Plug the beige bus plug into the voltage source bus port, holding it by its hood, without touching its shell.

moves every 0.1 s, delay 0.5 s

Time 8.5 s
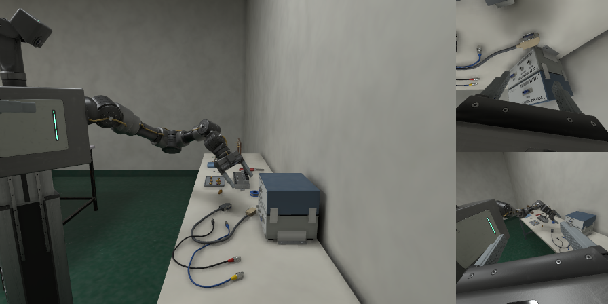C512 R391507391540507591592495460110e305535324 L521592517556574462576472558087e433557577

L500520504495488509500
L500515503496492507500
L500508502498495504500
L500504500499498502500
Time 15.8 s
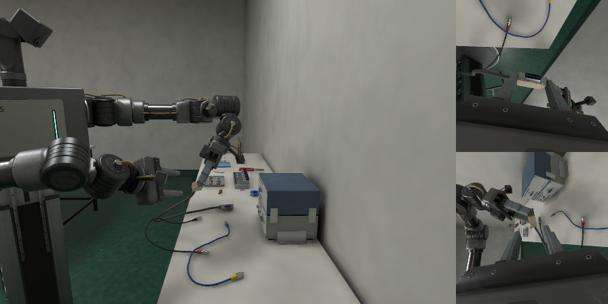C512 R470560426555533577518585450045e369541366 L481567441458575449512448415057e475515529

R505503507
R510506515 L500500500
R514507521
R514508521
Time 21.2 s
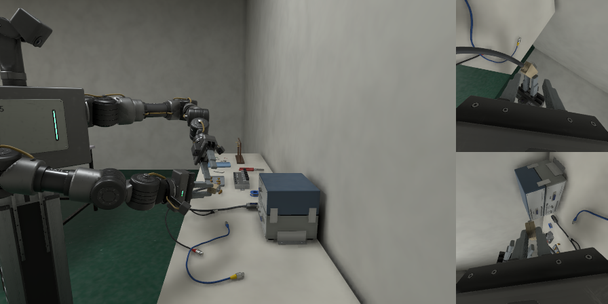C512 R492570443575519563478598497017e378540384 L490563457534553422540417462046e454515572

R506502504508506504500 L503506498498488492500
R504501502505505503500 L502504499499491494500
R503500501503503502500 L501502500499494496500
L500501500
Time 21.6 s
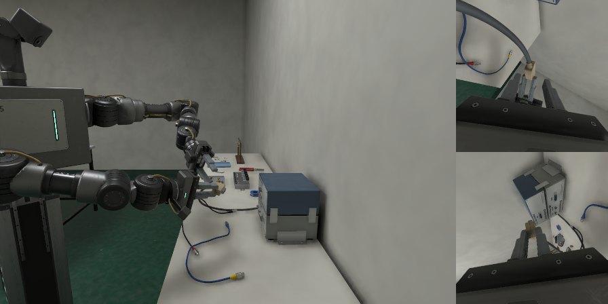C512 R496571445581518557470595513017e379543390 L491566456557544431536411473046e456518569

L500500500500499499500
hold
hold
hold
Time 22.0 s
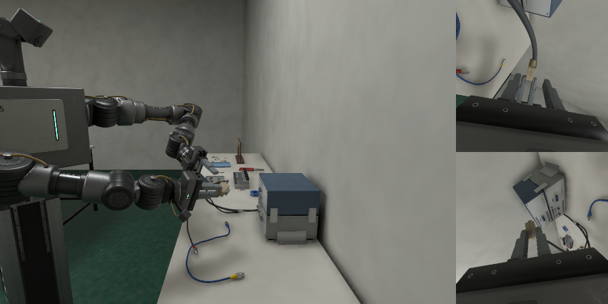C512 R497572446583518553467592520017e379545393 L492567456567539437533408478046e459523564

hold
L499499499
hold
hold
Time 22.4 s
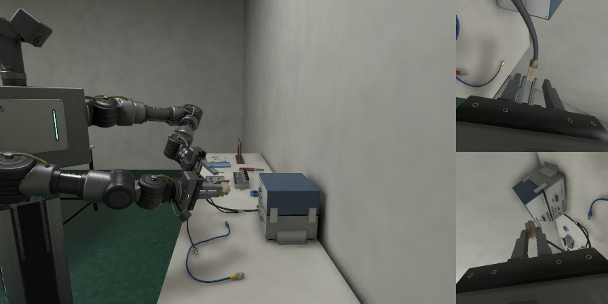C512 R497572446583518553467592520017e380545393 L492568456568538438532408479046e459524564

hold
L505503495
L511507490499499500500
L515509486
L516509486
L514507488
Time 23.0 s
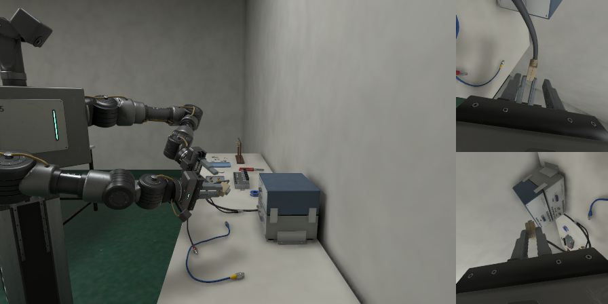C512 R497572446583518553467592520017e379545393 L492567456568538438532408479046e459524564

L510505490
L506503494
hold
hold
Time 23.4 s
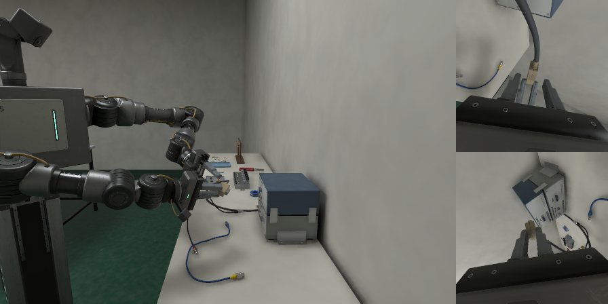C512 R497572446583518553467592520017e379545393 L498571451569538438532408480046e462527559

L499499500500500501460
L499499500500500501460
L500499500500500500460
L500500500500500500465e501498499
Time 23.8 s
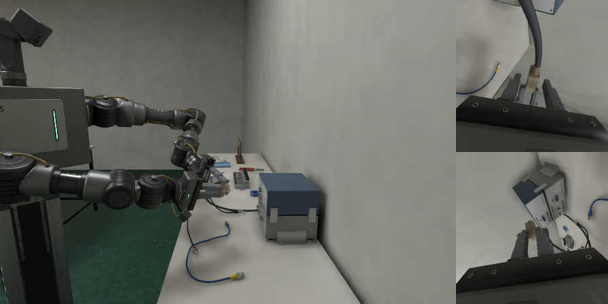C512 R497572446583518553467592520017e380545393 L501572448569538438532408480046e464528556

Le501497499
L500499500
hold
hold
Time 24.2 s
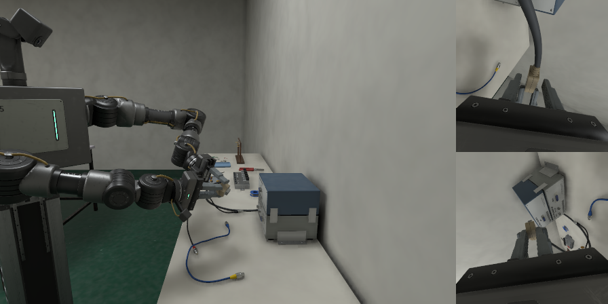C512 R497572446583518553467592520017e380545393 L501572448568538438533408480028e464528556

hold
hold
R499500500501501499525
hold
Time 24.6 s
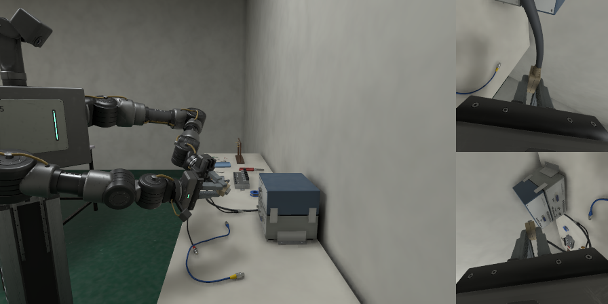C512 R498572446583518553467592520017e380545393 L501572448568538438533408480017e464527556

hold
R499500500500500500500
hold
R500499499
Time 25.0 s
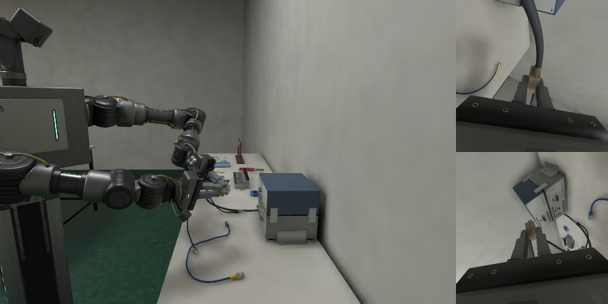C512 R498572446583517553467592521017e379545393 L501572448568538438533408480017e464527556

L499500500
R496498497
R489497494e495499479
R480495486e489499463
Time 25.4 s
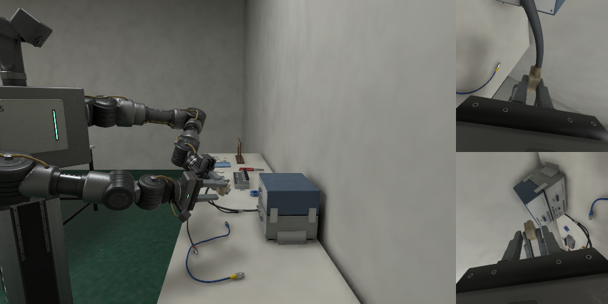C512 R497572446583517553468592521042e379545393 L501572448569538438533408481017e464527556

R472492480e483499453
R466487476 L502501503500499498500
R464483474 L508504509499498496500
R466481475 L516510519498495494500
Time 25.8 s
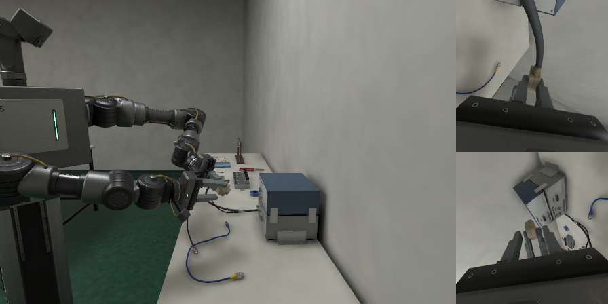C512 R495571444583517553468592521042e378545389 L501572448568538438534408481017e464527556

R469481476 L524514528497492491500
R475484481 L529517535497490489500
R482489486 L531517539496489488500
R490493492 L528515543496489488500
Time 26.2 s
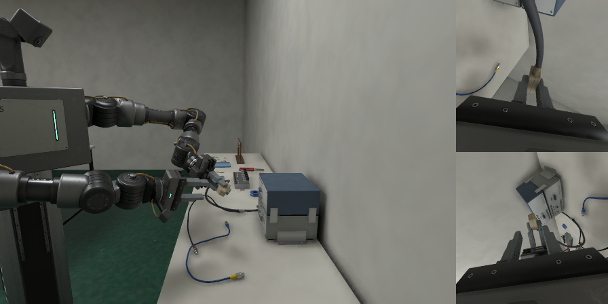C512 R483567436583517552468592521042e370544370 L502573449570536439532407482017e464528557

L525513546496489487500e497517497
L520508547496489488500
L515505546496490489500
L509502539497492491500
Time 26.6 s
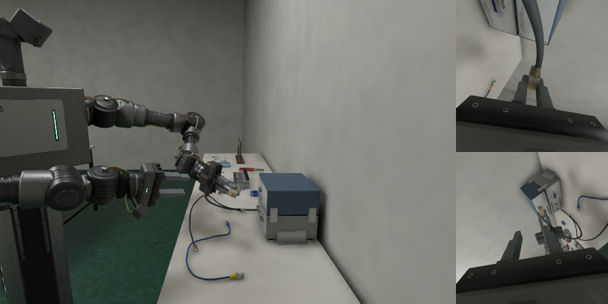C512 R472561428583517552468592521042e362542357 L513579462581524446521403490017e462535558

L505501528497494493500
L503500517498496496500e495509502
hold
hold
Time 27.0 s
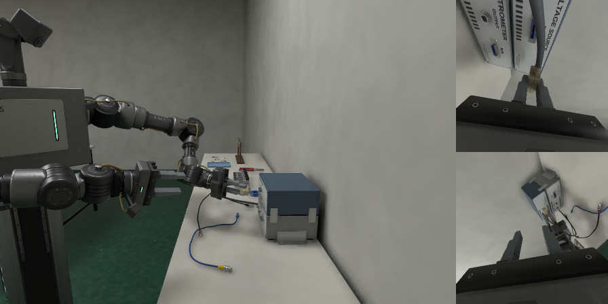C512 R472560427583517553468592521042e361541356 L522584481591507458506400497017e460540558

hold
hold
hold
hold
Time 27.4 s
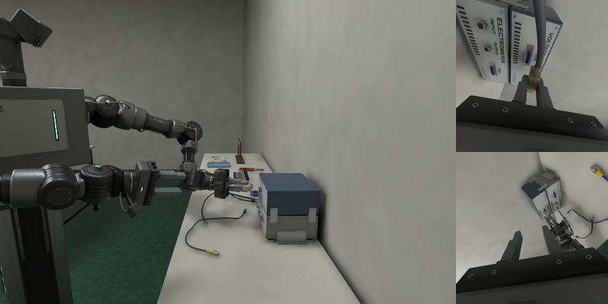C512 R472560427583517553468592521042e361541356 L523584489593500464500400501017e458543559

hold
hold
hold
hold
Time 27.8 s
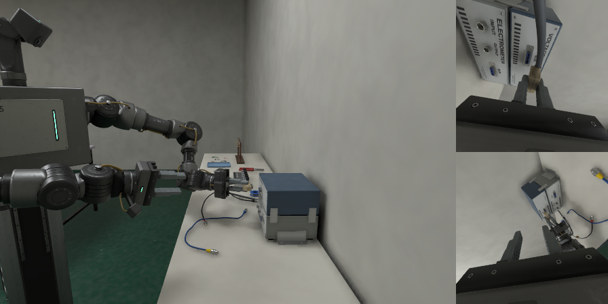C512 R472560427583517553468592521042e361541356 L523584489593500464500400501017e458544559

L502503504
L505507507
L508510509
L510510509501500500500
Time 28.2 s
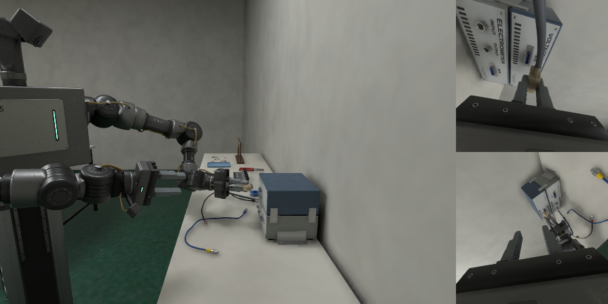C512 R472560427583517553468592521042e361541356 L523584489593500464500400501017e458543559

L510507506
L509503503
L507500501
L505499500
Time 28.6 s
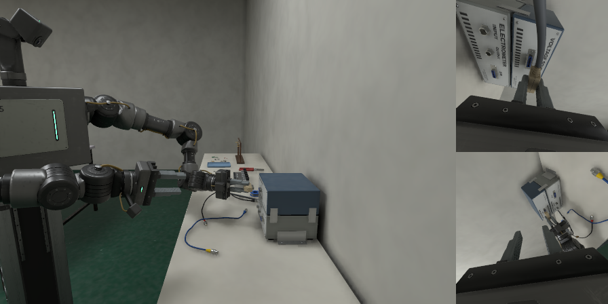C512 R472560427583517553468592521042e361541356 L526587492593500464500400501017e458544559

L505499500
L505499500
L504499502
R500500500 L503499503
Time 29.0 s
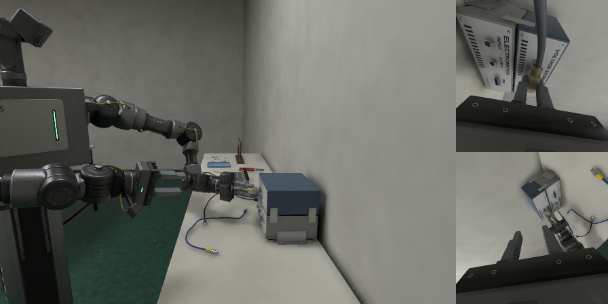C512 R472560427583517553468592521042e361541356 L529588493593500464500400500017e458544559

L503499502
L503499501
L503499499
L503499498
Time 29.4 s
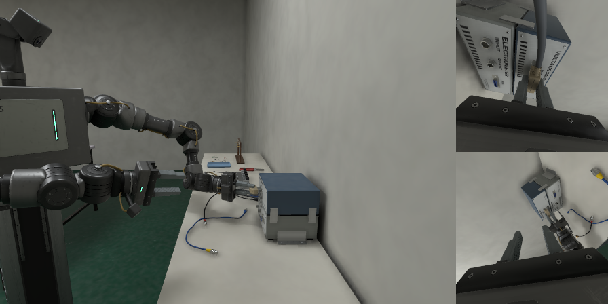C512 R471560427583517553468592521042e361541356 L530588493593500463500400500017e458543559

hold
L504499500
L505499501
L507499502
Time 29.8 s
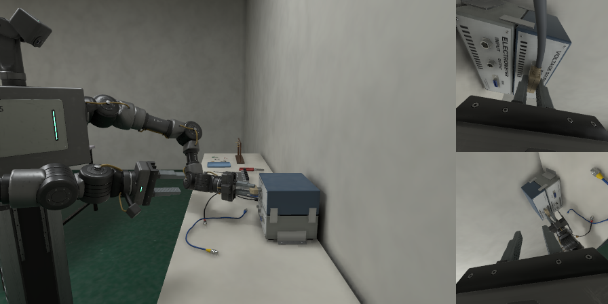C512 R471560427583517553468592521042e361541356 L530588493593500463500400500017e458543559

L510499502
L513499502
L515499501
L517499501
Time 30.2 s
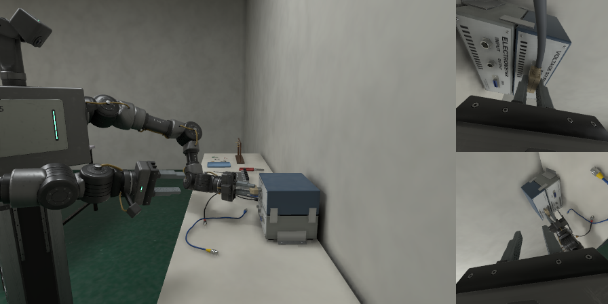C512 R471560427583517553468592521042e361541356 L530588493593500463500400500017e458544559

hold
hold
L510499501
L506499501
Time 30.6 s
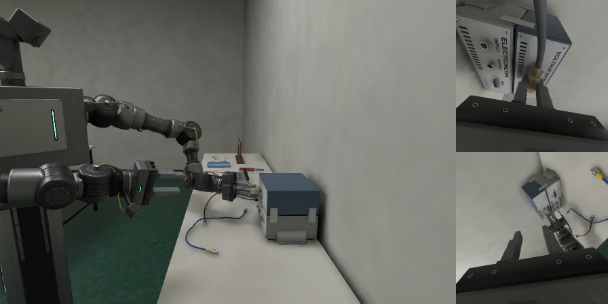C512 R470559427583517553468592521042e361541356 L531588493593501462501400500017e458543559

L502499501
L498499501
L497499501
hold
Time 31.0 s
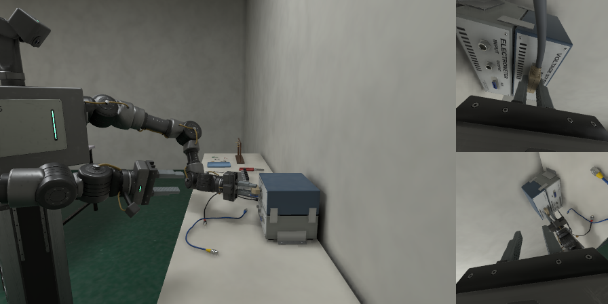C512 R471559427583517553468592521042e361541356 L532588493593501462501400500017e458543559

L497499500
hold
hold
L497499501500500500510
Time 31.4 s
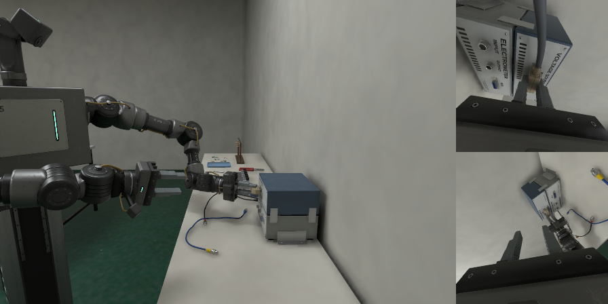C512 R472560427583517553468592521042e361541355 L532588493593500463500400500017e458543559

L498499500500500500509
L499499499500500500528
L500499499
hold
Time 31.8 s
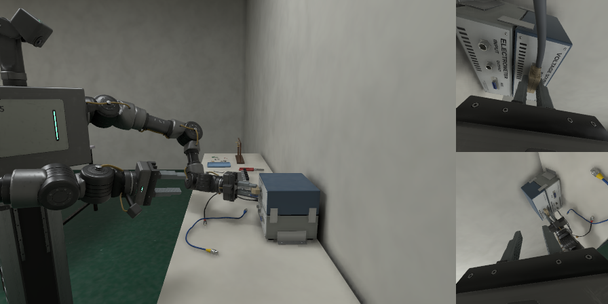C512 R472560427583517553468592521042e361541356 L532588493593500463500400500017e458543559

hold
L499500500
L492500503
L484500506
L474501510501500502500
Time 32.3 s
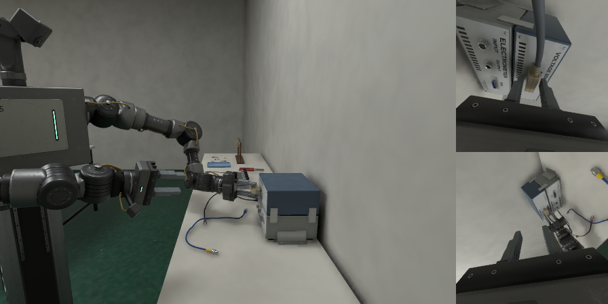C512 R471560427583517553468592521042e361541356 L532588493593500463500400500045e458543559

Re501497500 L466501513502500505500
L465502514504500509500
L469502512505500513500
L474503510505500514500
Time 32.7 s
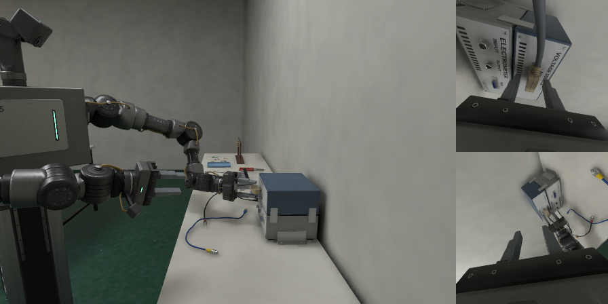C512 R471560427583517553468592521042e361541356 L529588494593500463500400500045e457543560

L478503508505501513500
L483503506504501510500
L489502504503500506500
L494501502501500503500
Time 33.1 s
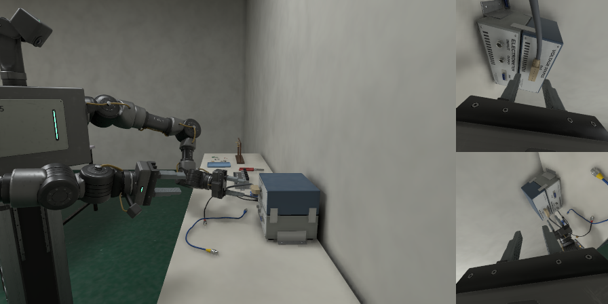C512 R471560427583517553468592521042e361541355 L516589499592513464512401495045e455536567

hold
L500500500500500501500
hold
hold
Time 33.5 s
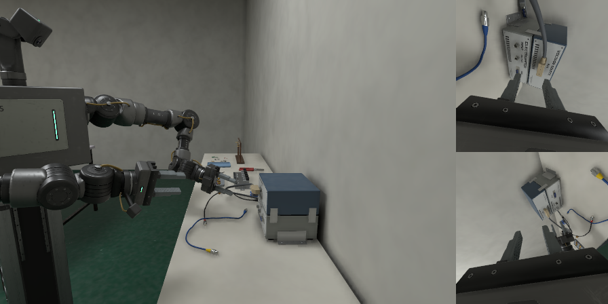C512 R471560427583517553468592521042e361541355 L509590502589527464525404490045e453528571

hold
hold
hold
hold
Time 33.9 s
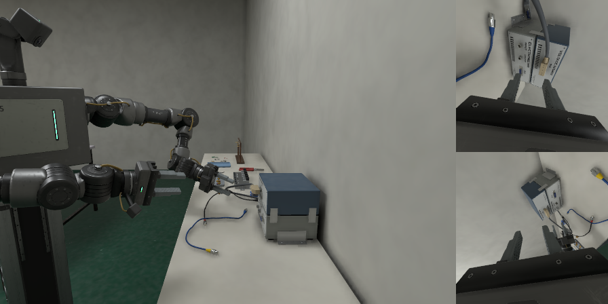C512 R471560427583517553468592521042e361541355 L508590502589530465528405489045e453528572

hold
hold
hold
hold
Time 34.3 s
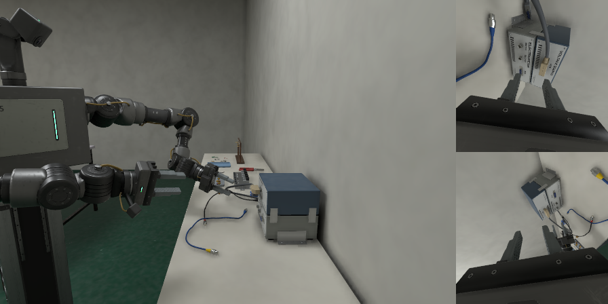C512 R471560427583517553468592521042e361541355 L508590502589530465528405489045e453528572

hold
hold
hold
hold
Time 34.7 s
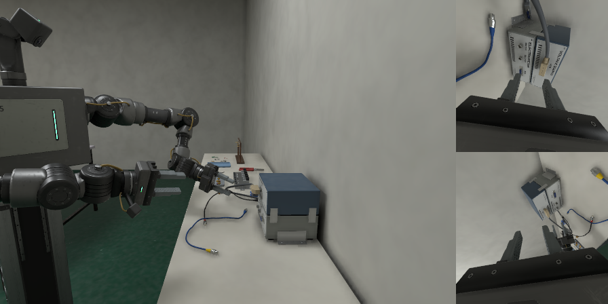C512 R471560427583517553468592521042e361541355 L508590502589530465528405489045e453528572

done
